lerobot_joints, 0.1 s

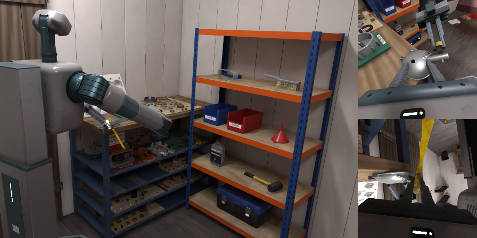R joints 57 17 -67 71 -53 82 -71, 527 83 907, -59 73 -33, -81 -54 26, 21. L joints 89 65 -117 128 -139 23 38, 555 188 905, 47 -60 -65, -79 -62 0, 58. Torso joints 710. Base. Camera -823 -1152 1470, 84 47 -28, 50 -86 4
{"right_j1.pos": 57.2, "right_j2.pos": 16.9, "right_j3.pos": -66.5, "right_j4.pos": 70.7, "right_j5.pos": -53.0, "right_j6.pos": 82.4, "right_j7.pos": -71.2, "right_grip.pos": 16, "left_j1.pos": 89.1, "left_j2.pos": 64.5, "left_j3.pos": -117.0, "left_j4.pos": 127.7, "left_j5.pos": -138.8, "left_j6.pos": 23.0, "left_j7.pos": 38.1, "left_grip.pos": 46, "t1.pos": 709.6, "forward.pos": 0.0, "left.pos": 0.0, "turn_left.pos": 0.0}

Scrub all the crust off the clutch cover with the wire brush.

{"right_j1.pos": 56.7, "right_j2.pos": 16.8, "right_j3.pos": -66.8, "right_j4.pos": 70.2, "right_j5.pos": -53.2, "right_j6.pos": 82.7, "right_j7.pos": -71.9, "right_grip.pos": 0, "left_j1.pos": 88.4, "left_j2.pos": 63.5, "left_j3.pos": -117.2, "left_j4.pos": 126.9, "left_j5.pos": -138.6, "left_j6.pos": 23.6, "left_j7.pos": 38.7, "left_grip.pos": 45, "t1.pos": 708.5, "forward.pos": -0.1, "left.pos": 0.1, "turn_left.pos": 0.0}
